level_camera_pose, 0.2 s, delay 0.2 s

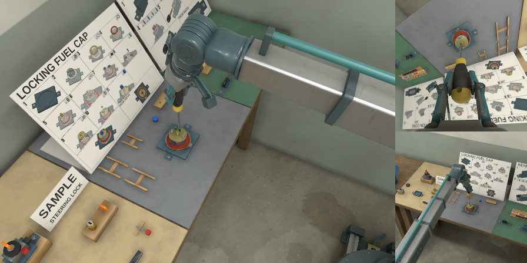R -49 608 549, -20 95 25, -75 1 -66, 32. Base. Camera 828, 1 81 58, 100 -1 0
R488652387480595525425501434032 B500500500

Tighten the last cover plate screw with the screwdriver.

R484652388468595494519500402020
